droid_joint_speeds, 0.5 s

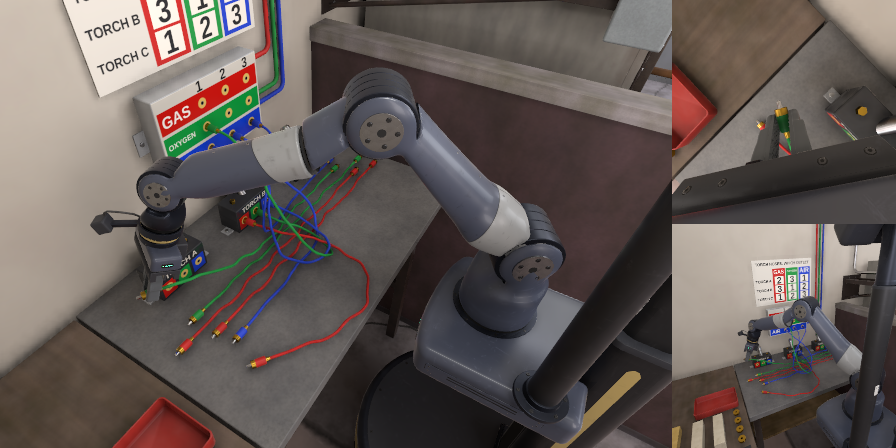R joints -30 53 54 13 56 -37, 601 368 124, 16 31 -94, 88 -48 -1, 15. Torso joints 462. Base. Camera 88 620 748, 35 -63 -69, -86 -51 3

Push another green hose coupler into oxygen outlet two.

[0.03, -0.20, -0.17, -0.45, 0.27, 1.26, 1.00, 0.000, 0.000, 0.000, 0.000]
